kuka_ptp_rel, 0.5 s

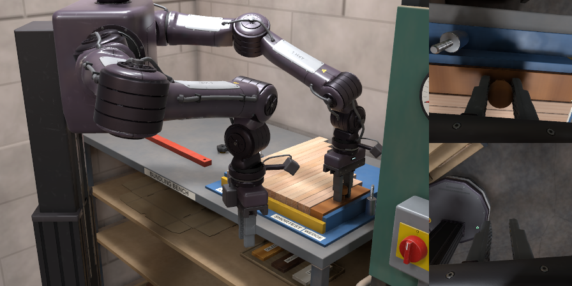R joints 106 76 -118 131 -78 -6 -51, 334 -294 134, 0 0 -100, 26 -97 0, 22. L joints 89 -5 -123 44 -64 22 -85, 596 22 67, 1 0 -100, -76 -65 0, 27. Torso joints 815. Base. Camera 278 -1219 685, -1 93 -36, 100 0 -1

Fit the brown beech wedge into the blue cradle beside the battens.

R: PTP_REL {A1 0.07, A2 0.25, A3 0.00, A4 0.36, A5 -0.09, A6 -0.14, A7 0.12}
L: PTP_REL {A1 1.13, A2 0.76, A3 0.76, A4 1.49, A5 -0.80, A6 0.06, A7 0.28}
L: GRIP(38.0)
